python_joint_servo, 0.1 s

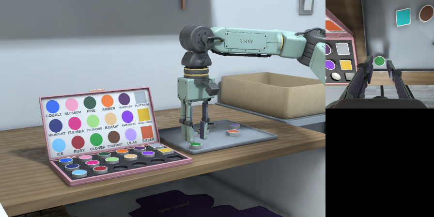R joints 39 102 -78 120 -73 94 -96, 599 155 45, 0 0 -100, -3 -100 0, 35. Torso joints 551. Base. Camera -332 812 345, 84 -50 -20, -52 -86 -1
arm.servo_j([0.688, 1.788, -1.357, 2.089, -1.272, 1.643, -1.674])
arm.gripper.move(0.035)
torso.move(0.551)
base.move(0.000, 0.000, 0.000)

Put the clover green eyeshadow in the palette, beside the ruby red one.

arm.servo_j([0.688, 1.781, -1.369, 2.095, -1.284, 1.636, -1.672])
